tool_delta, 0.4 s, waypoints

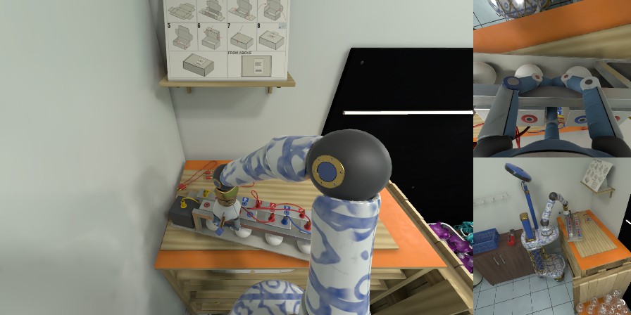R -32 631 369, -1 100 1, -75 -2 66, 0, tips 0 -6 133, 5 2 134, -5 2 134. Base. Head 0 40. Camera 1607, 0 65 76, 100 0 0

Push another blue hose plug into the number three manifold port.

R480491490501499497516t500516486i479488478m521488478 B500500501
